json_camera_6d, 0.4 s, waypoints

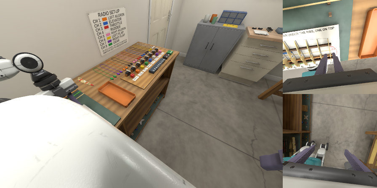R 314 168 164, 0 66 75, 83 42 -37, 128. L -292 96 456, 29 76 59, 54 -63 55, 22. Base. Head 34 49. Camera 502, 0 -66 -75
{"right": {"position": [0.314, 0.168, 0.164], "rotation": [0.563, -0.621, 0.546, 0.827, 0.425, -0.369], "gripper": 0.128}, "left": {"position": [-0.292, 0.096, 0.456], "rotation": [-0.788, -0.161, 0.594, 0.544, -0.631, 0.552], "gripper": 0.022}, "base": [0.000, 0.000, 0.000], "head": [0.598, 0.849]}

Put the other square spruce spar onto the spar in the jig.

{"right": {"position": [0.313, 0.167, 0.164], "rotation": [0.562, -0.621, 0.546, 0.827, 0.425, -0.369], "gripper": 0.128}, "left": {"position": [-0.292, 0.084, 0.444], "rotation": [-0.787, -0.159, 0.596, 0.545, -0.631, 0.552], "gripper": 0.022}, "base": [0.000, 0.000, 0.000], "head": [0.597, 0.849]}
